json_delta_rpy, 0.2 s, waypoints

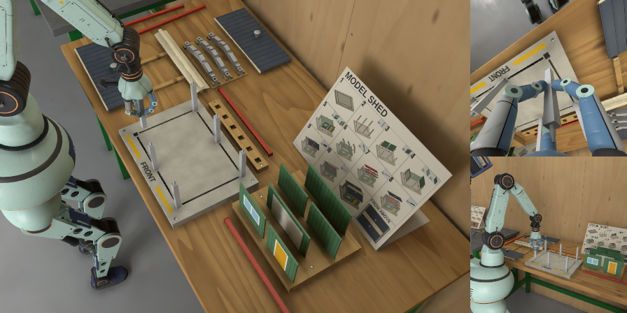R 297 -106 115, 1 0 -100, 83 55 1, 12, tips 0 -11 146, 12 7 146, -13 8 147. Base. Camera 107 -1098 1218, 27 53 -81, 89 -45 0

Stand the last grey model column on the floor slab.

{"arm": {"position": {"x": -24.8, "y": 9.2, "z": -9.9}, "rotation": {"roll": 0.1, "pitch": 0.4, "yaw": 0.0}, "grip": 0.00, "thumb": {"thumb_x": 0.0, "thumb_y": 9.9, "thumb_z": -5.1}, "index": {"index_x": -12.2, "index_y": -4.8, "index_z": -6.4}, "middle": {"middle_x": 13.0, "middle_y": -10.1, "middle_z": -7.5}}}
